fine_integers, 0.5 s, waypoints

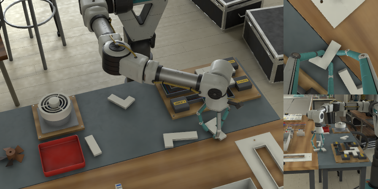R 598 128 15, 0 0 -100, 35 -93 0, 39, tips 0 -27 199, 22 13 199, -22 13 199. Camera 1679 -414 1372, -69 17 -70, 27 96 -3
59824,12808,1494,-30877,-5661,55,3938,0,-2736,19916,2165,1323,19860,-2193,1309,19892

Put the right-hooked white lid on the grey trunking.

57708,12757,5345,-31280,-3128,75,2461,0,-2149,19801,1855,873,19761,-1884,856,19793
